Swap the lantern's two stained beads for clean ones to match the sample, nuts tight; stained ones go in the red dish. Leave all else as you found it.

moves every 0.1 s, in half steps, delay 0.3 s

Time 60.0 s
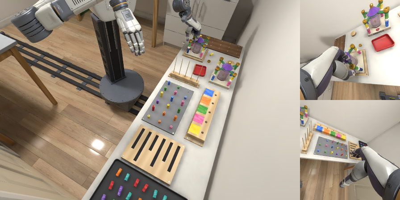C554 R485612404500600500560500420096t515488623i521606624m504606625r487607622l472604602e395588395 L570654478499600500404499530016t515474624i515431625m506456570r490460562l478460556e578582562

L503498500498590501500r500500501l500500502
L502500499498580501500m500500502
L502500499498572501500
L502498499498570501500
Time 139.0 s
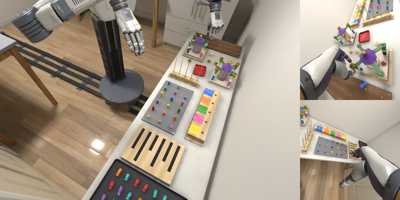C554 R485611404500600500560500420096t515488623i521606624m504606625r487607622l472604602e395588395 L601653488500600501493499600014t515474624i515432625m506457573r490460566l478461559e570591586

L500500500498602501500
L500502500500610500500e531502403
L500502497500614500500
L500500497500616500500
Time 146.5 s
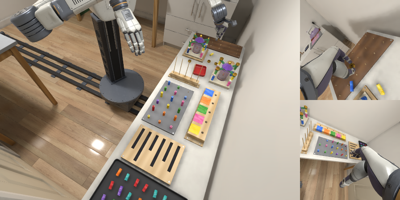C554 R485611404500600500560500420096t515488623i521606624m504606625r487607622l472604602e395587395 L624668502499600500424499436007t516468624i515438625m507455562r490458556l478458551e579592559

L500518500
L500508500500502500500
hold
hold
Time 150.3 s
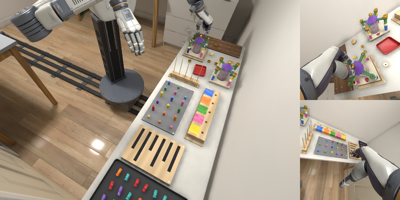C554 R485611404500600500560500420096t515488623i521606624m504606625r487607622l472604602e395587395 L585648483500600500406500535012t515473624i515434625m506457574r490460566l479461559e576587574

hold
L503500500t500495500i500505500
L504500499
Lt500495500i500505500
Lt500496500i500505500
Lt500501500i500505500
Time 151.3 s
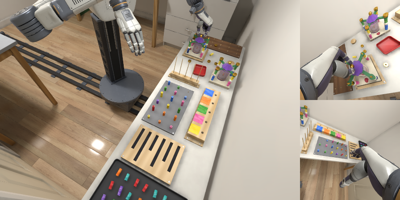C554 R485611404500600500560500420096t515488623i521606624m504606625r487607622l472604602e395587395 L586648483500600500406500535005t515469625i516441626m506457574r490460566l479461559e576587574

L500476500m500500497r500500497
L502472499m500500497r500500497l501499497
L505470496t502485495m500500497
L520472490m500500497r500500497l500500498
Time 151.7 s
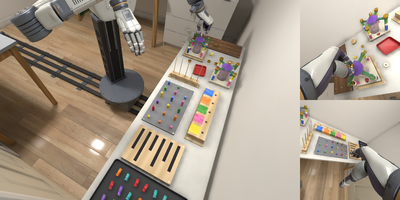C554 R485611404500600500560500420096t515488623i521606624m504606625r487607622l472604602e395587395 L586646483500600500406500535002t515466624i516442625m506456572r490460563l479461557e575586575

L538478480m500500497r500499497l500500498
L563490466e508488471
Re503504500 L582498456m500500497r500499498l500499498e510486461
L595506449e512490450
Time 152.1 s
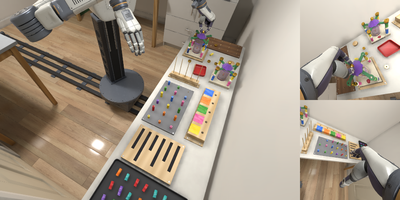C554 R485611404500600500560500420096t515488623i521606624m504606625r487607622l472604602e395587395 L590640481500600500406500535002t515466624i516442625m506456567r491460559l479460554e576585573

L597514449e511494443
L597522449m500499498r499499499l500499499
L596528451
L591538454
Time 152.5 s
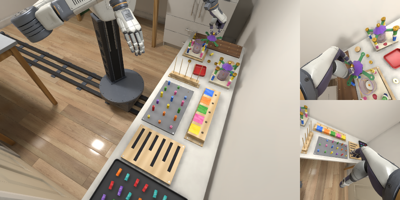C554 R485612404500600500560500420096t515488623i521606624m504606625r487607622l472604602e395588395 L606640473499600500406499535002t515466624i516442625m506456565r491459557l479460552e578583563

L587548455500500497500r500498499
L576562461
L563570466
L546572477e497530447
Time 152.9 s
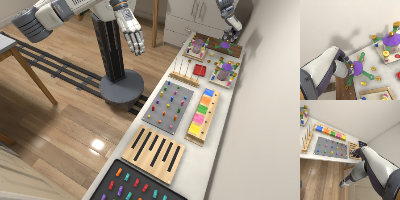C554 R485611404500600500560500420096t515488623i521606624m504606625r487607622l472604602e395588395 L626647463499600500406499535002t515466624i516442625m507455563r490458556l478459551e580585549

L529566485e497526457
L512552493
L503538498
L502524499
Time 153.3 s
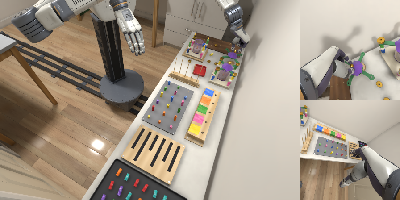C554 R485611404500600500560500420096t515488623i521606624m504606625r487607622l472604602e395588395 L638661457499600501406499535002t515466624i516442625m507455563r490457556l478459551e579591537

L500518500
hold
L500504500
hold
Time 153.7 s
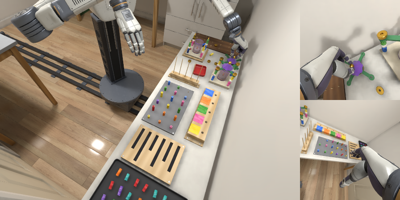C554 R485611404500600500560500420096t515488623i521606624m504606625r487607622l472604602e395588395 L639668456500600500406500535002t515466624i516442625m507455563r490457556l478459551e579595535

hold
hold
Lt501493498i501508498
Lt500499500i500501500
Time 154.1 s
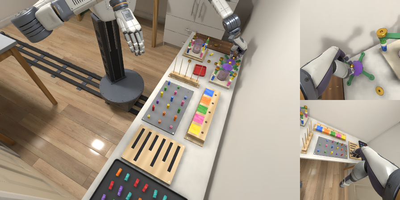C554 R485611404500600500560500420096t515488623i521606624m504606625r487607622l472604602e395588395 L639669456500600500406500535002t515466624i516442625m507455563r490457556l478459551e579595535

Lt500502500i500498500
Lt500504500i500496500
L500500500
hold
Lt500502500i499497500m500502503r500502504l500500503
Lm500502505r500501503l500501503
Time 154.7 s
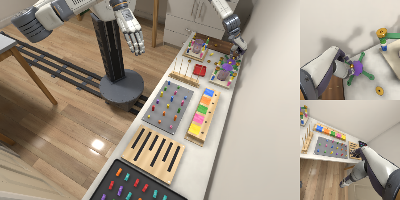C554 R485611404500600500560500420096t515488623i521606624m504606625r487607622l472604602e395588395 L639669456500600500406500535007t515469624i516438625m507455563r490457556l478459551e579595535

Lm500501507r500502507l501502506
Lt501501500i500499500r500501504l500501503
L500498500i500499500m500500503r500500504l500500503
L500494500t500501501m500500502r500500502l500500502
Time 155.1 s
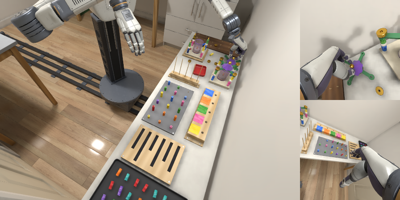C554 R485611404500600500560500420096t515488623i521606624m504606625r487607622l472604602e395588395 L639669456500600500406500535010t514471624i515435625m507457567r490458559l478459554e579595535

L500486500m500500502r500500502
L500476500m500500502r500500502
L496466501500502500500m500500502r500500502l500500501
L490458503500506500500r500501501
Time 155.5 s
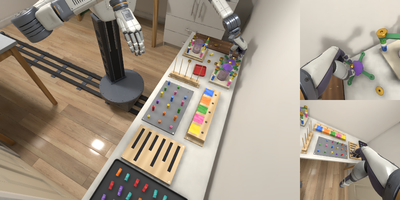C554 R485611404500600500560500420096t515488623i521606624m504606625r487607622l472604602e395588395 L639668456500600500406500535012t515472624i515433625m507457571r490459564l478460558e579594536

L476454508500518500500m499499502r500501501
L455454517500532500500
L431458526500546500500l501501501e502474580
L412466531498558501500
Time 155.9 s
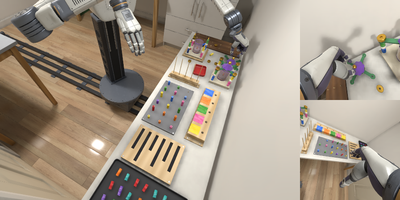C554 R485612404500600500560500420096t515488623i521606624m504606625r487607622l472604602e395588395 L637661457500600500407500538012t515473625i515433625m507457573r490459566l478460559e580591541

L401476532500566503500
L395484534501570502500
L395490534501572502500
L396494536500572503500
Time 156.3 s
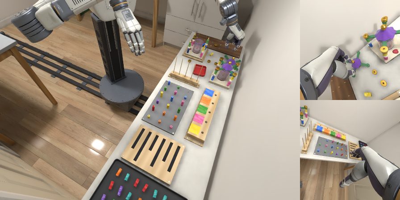C554 R485611404500600500560500420096t515488623i521606624m504606625r487607622l472604602e395588395 L622653462501600500426501567013t515473625i515433625m506457574r490460566l479461560e579587558

L393496535500572503500
L393498535498572501500
L393504535500572500500
L397510534501570502500
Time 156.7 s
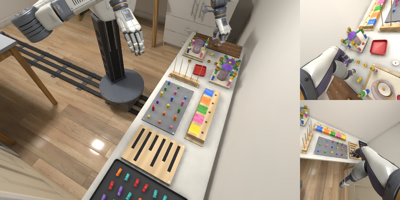C554 R485612404500600500560500420096t515488623i521606624m504606625r487607622l472604602e395588395 L600650469500600500469500595013t515473625i515433625m506457574r490460566l479461560e576589573

L411516529501560502500
L429524523500548503500e499502508
L452528517500534503500e503500500
L476532508501518502500
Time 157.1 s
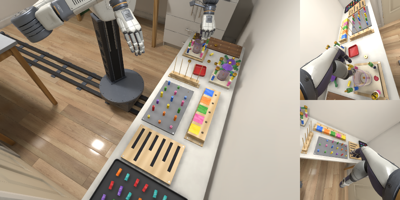C554 R485611404500600500560500420096t515488623i521606624m504606625r487607622l472604602e395588395 L579651476501600500518500598013t515473625i515433625m506457574r490460566l479461560e574590579

L491530502501506502500
L497528500
L500518500
L500510500
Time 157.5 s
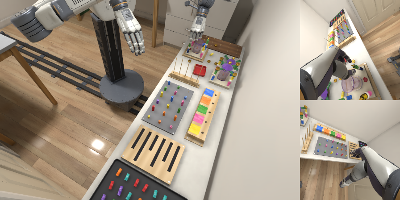C554 R485611404500600500560500420096t515488623i521606624m504606625r487607622l472604602e395588395 L570657479501600500538500592013t515473625i515433625m506457574r490460566l479461560e574591579

L500504500
hold
hold
Lt500494500i500505500
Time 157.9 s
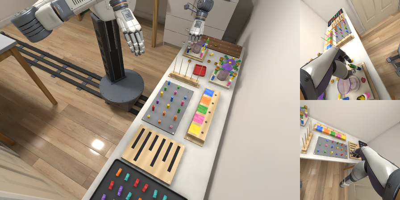C554 R485611404500600500560500420096t515488623i521606624m504606625r487607622l472604602e395587395 L570660479500600500538500593013t515473625i515433625m506457574r490460566l479461560e574591578

hold
Lt500494500i500505500
Lt500495500i500505500
Lt500498499i500502500
Lt501494498i501504499m500500499r500500499l500499499
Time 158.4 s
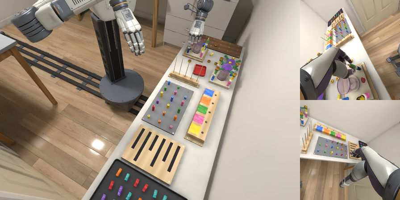C554 R485611404500600500560500420096t515488623i521606624m504606625r487607622l472604602e395587395 L570660479500600500538500593006t515468625i515437625m506456574r490460566l479461560e574591578

Lt501491497i501507497m500500497r500500497l500500497
Lt501490497i501508497l501500497
Lt501489497i501508497m500500497r500500497l501500497
L500494500m500500497r500500497l501499497
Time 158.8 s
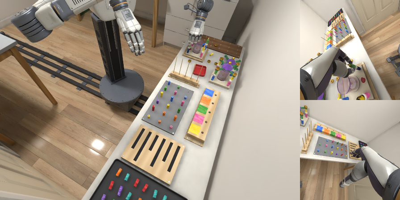C554 R485611404500600500560500420096t515488623i521606624m504606625r487607622l472604602e395587395 L570660479500600500538500593002t515466624i516440625m506456574r490460566l479461559e574591578

L500488500m500500497r500500497
L500478500m500500497r500500497l500500498
L500468500m500500497r500500497l500500498
L500462500
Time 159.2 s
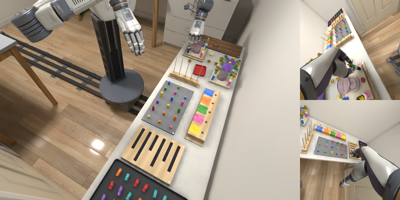C554 R485611404500600500560500420096t515488623i521606624m504606625r487607622l472604602e395587395 L570660479500600500538500593002t515465624i516441625m506456570r490460562l479460555e574591579

L500458500m500500497r500499498l500499498
L500456497500502500500
L505458496500504500500m500500497r499499498
L520460490500516500500
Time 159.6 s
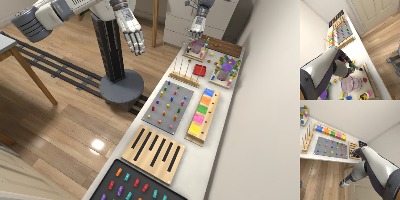C554 R485611404500600500560500420096t515488623i521606624m504606625r487607622l472604602e395587395 L570653479500600500538500593001t515465624i516441625m506456567r491460559l479460553e573590580

L536466482502534499500m500499498r499499499l500499499
L563476466502556499500e526488416
L580488456501572502500e529486384
L574502455501568502500t501491497r500498499e522494382
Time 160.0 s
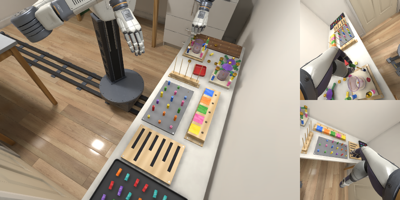C554 R485611404500600500560500420096t515488623i521606624m504606625r487607622l472604602e395587395 L573644477500600500545500589001t515465624i516441625m506456564r490459557l479459552e575589576

L557514466500554500500
L532520483499532498500
L513518495499514498500
L506514501
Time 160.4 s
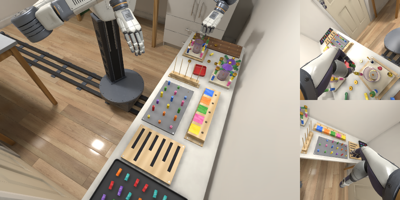C554 R485612404500600500560500420096t515488623i521606624m504606625r487607622l472604602e395588395 L587643469499600501580500560002t515464624i516440625m506455563r490458556l478458551e580588553

L503508500
hold
hold
hold
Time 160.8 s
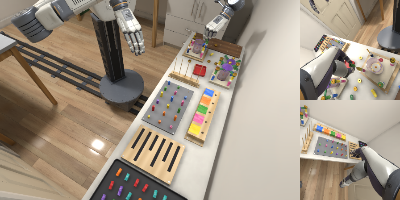C554 R485611404500600500560500420096t515488623i521606624m504606625r487607622l472604602e395588395 L590646468500600500586500551002t515465624i516440625m506455563r490457556l478458551e580589550

hold
L501506502
L501510502
L502516503
L501516502
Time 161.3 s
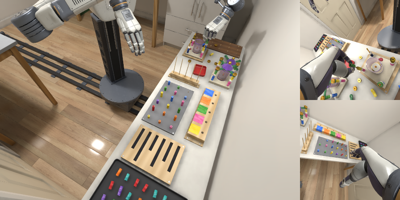C554 R485611404500600500560500420096t515488623i521606624m504606625r487607622l472604602e395588395 L590646468500600500586500551002t515465624i516440625m506455563r490457556l478458551e580589550

L501514502498500501500
L500512500
L500508500
hold
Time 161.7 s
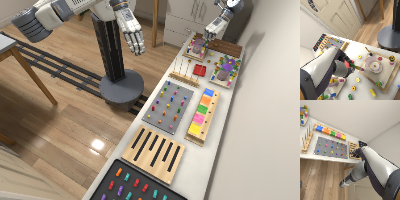C554 R485611404500600500560500420096t515488623i521606624m504606625r487607622l472604602e395588395 L590649468500600500586500552002t515465624i516440625m506455563r490457556l478458551e580591550

hold
L500506500
L500512500
L500514500
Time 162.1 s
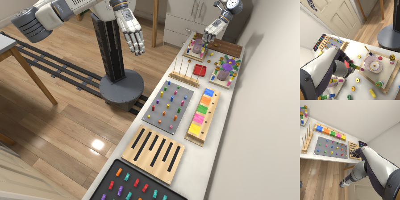C554 R485611404500600500560500420096t515488623i521606624m504606625r487607622l472604602e395588395 L590651468500600499586501551002t515465624i516440625m506455563r490457556l478458551e580591550

L500512500
hold
L500504500
hold
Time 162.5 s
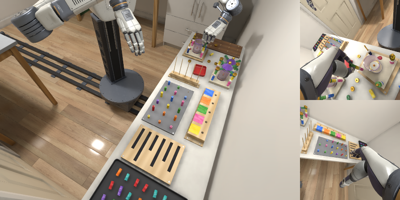C554 R485611404500600500560500420096t515488623i521606624m504606625r487607622l472604602e395588395 L590653468499600499586501551002t515464624i516440625m506455563r490457556l478458551e580592550

hold
hold
Lt501496499i501505499
Lt499500500i500501500
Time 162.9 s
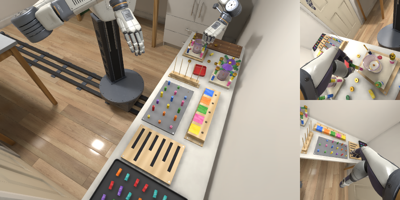C554 R485611404500600500560500420096t515488623i521606624m504606625r487607622l472604602e395588395 L590654468500600499586501551002t515464624i516440625m506455563r490457556l478458551e580592550

Lt500502500i500498500
L500500500t500504500i499496500
Lt501507500i500494500m500500502r500501502l500501501
Lm500502506r500503503l501503503
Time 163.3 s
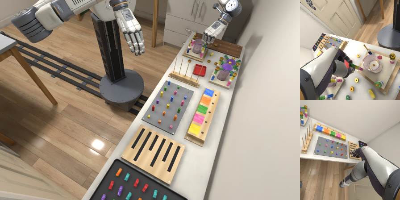C554 R485611404500600500560500420096t515488623i521606624m504606625r487607622l472604602e395588395 L590654468500600499586501551004t514466624i516439625m506455563r490457556l478458551e580592550

Lt500504500i500498500m500501504r500501505l500502505
Lm500501507r500501504
L500498500l500500502
L500494500m500500505r500500502l501500502
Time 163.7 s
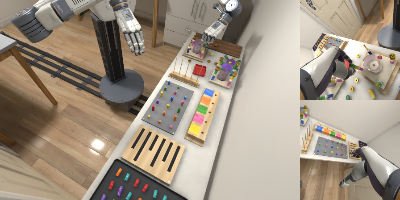C554 R485611404500600500560500420096t515488623i521606624m504606625r487607622l472604602e395588395 L590654468500600499586501551012t515472624i516434625m506456568r490459559l479461554e580592550

L500486500r500500502
L500476500m500500502r500500502
L494466502503508500500r500500502l500500502
L488454507505518503500r500500502
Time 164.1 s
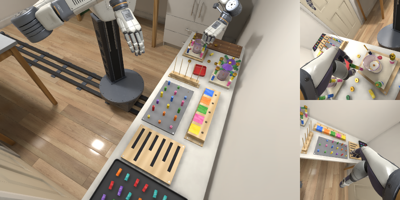C554 R485611404500600500560500420096t515488623i521606624m504606625r487607622l472604602e395588395 L590652468500600499586501551012t515473624i515434625m506456573r490459563l479461557e580592550

L471456512510536503500r500500502l500500502e501478472
L455466520515558503500e500480457
L443488524519572505500r500501501e496486450
L438514528522580503500e495498445
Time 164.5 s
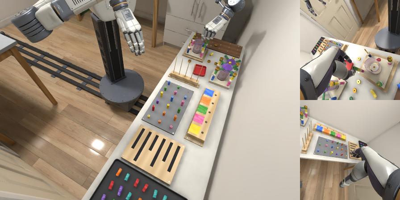C554 R485611404500600500560500420096t515488623i521606624m504606625r487607622l472604602e395588395 L587644470498600503592500539012t515473624i515434625m506457574r490459565l478461559e580589548

L440542527522576498500e495508448
L447564523519564498500e496520455
L461574518514548499500e494522464
L476572511507530499500
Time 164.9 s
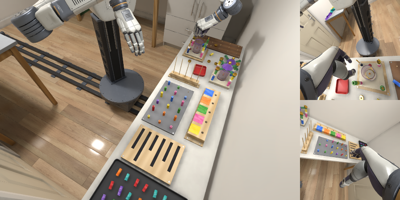C554 R485612404500600500560500420096t515488623i521606624m504606625r487607622l472604602e395588395 L575646476503599517599499487012t515473624i515434625m506457574r490460566l478461560e579588537

L489562506504514499500
L497550502502506499500
L498536501
L500526500
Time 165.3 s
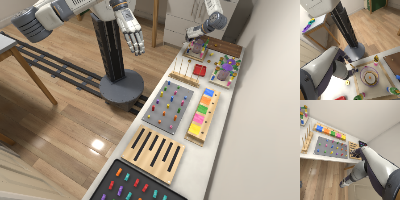C554 R485612404500600500560500420096t515488623i521606624m504606625r487607622l472604602e395588395 L570660478509597523593500463012t515473624i515434625m506457574r490460566l478461560e578593531

L500516500
L500510500
hold
hold
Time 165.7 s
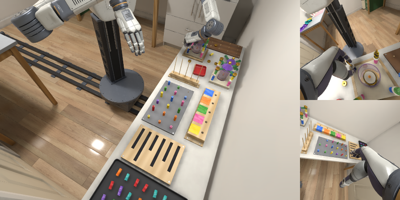C554 R485611404500600500560500420096t515488623i521606624m504606625r487607622l472604602e395588395 L570666479509597523592500462012t515473624i515434625m506457574r490460566l478461560e578596530

hold
Lt500495500i500504500
hold
Li500504500
Lt500496500i500505500
Lt500496500
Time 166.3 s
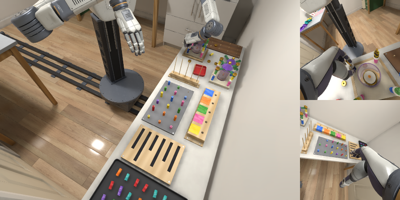C554 R485611404500600500560500420096t515488623i521606624m504606625r487607622l472604602e395588395 L570667479509597522592500462009t515471624i516436625m506457574r490460566l478461560e578596530

Lt500500499i500501500
Lt501496498i501504498m500500499r500500499l500500499
Lt501491497i502509497m500500497r500500497l501500497
L500498500
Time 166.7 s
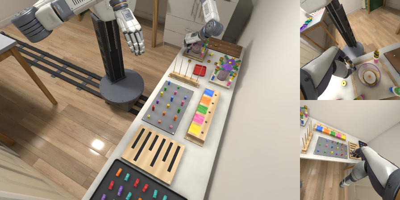C554 R485611404500600500560500420096t515488623i521606624m504606625r487607622l472604602e395588395 L570667479509597522592500462005t515468625i515439626m506457574r490460566l478461560e578596530

L500494500t501491498m500500497r500500497l501499497
L499484498m500500497r500500497l501499497
L499474498m500500497
L500466500m500500497r500500497l500500498
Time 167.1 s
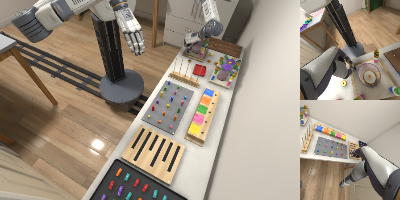C554 R485611404500600500560500420096t515488623i521606624m504606625r487607622l472604602e395588395 L570666479509597522592500462003t515467624i516440625m506456571r490460563l479461557e578596530

L500462500e502478509
L500458500m500500497r500499497l500500498e502474506
L500456500
L501458502m500500497l500499498
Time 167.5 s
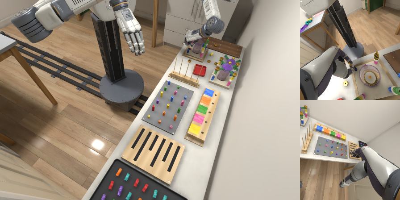C554 R485611404500600500560500420096t515488623i521606624m504606625r487607622l472604602e395588395 L570661479509597522592500462003t515466624i516440625m506456568r490460560l479460554e578593531

L502458503m500499497r500499499
L508460514500502500500
L516462530500506500500
L528472552500512500500r499499499l500499499
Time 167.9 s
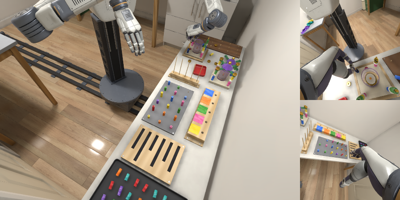C554 R485611404500600500560500420096t515488623i521606624m504606625r487607622l472604602e395588395 L570652479509597522592500462003t515466624i516440625m507456565r490459557l479459552e579589533

L538484574501516502500e506488559
L540498578501516502500e503478559
L535510564502512499500e500480546
L523518543502508499500
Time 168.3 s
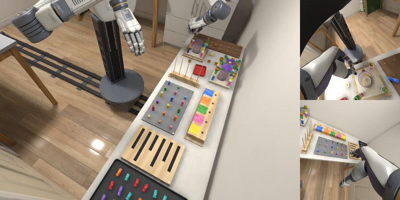C554 R485611404500600500560500420096t515488623i521606624m504606625r487607622l472604602e395588395 L574645487511597521590500456004t515466624i516440625m507455563r490458557l478459551e580586542

L510520520
L505518506500502500500
L500512500
hold
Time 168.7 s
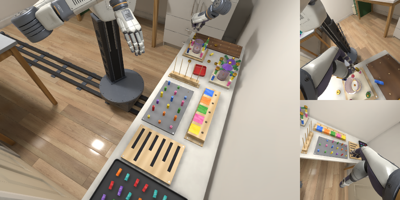C554 R485611404500600500560500420096t515488623i521606624m504606625r487607622l472604602e395588395 L580647499512597521586500450004t515466624i516440625m507455563r490458556l478458551e580585549

hold
hold
L502506499
L502512499
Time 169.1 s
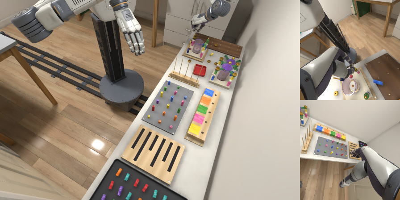C554 R485611404500600500560500420096t515488623i521606624m504606625r487607622l472604602e395588395 L580649499512597521586500449004t515466624i516440625m507455563r490458556l478458551e580585549

L502516499
L500516500
L500516500
L500512500
